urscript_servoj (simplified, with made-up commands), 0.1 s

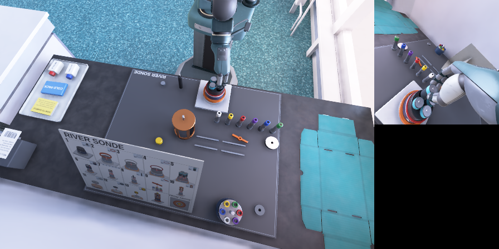R joints -20 2 125 16 4, 494 178 166, -1 4 -100, 96 29 1, 18, tips 15 28 124, 24 62 126, 6 61 125. Torso joints 484. Base. Camera 909 216 732, -33 -15 -93, -36 93 -2
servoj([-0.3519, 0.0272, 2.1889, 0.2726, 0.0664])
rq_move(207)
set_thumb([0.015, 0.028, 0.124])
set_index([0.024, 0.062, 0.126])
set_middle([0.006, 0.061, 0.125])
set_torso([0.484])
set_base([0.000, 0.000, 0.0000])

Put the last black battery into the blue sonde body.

servoj([-0.3512, 0.0345, 2.1979, 0.2535, 0.0771])
rq_move(246)
set_thumb([0.018, 0.043, 0.120])
set_index([0.022, 0.052, 0.123])
set_middle([0.006, 0.057, 0.123])
set_base([0.000, 0.000, -0.0001])
